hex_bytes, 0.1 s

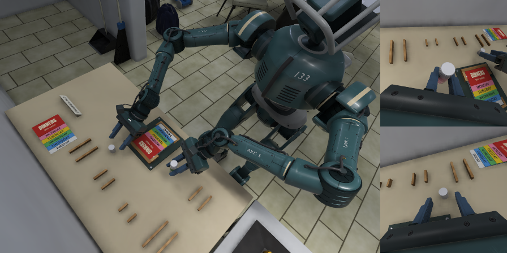R -181 754 393, -54 65 -54, -71 -1 71, 55. L 31 690 267, -70 67 -26, -35 0 94, 22. Base. Camera 797, 11 84 54, 99 -13 0

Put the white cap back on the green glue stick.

806802850800800800810800800800800800800FFF800800800
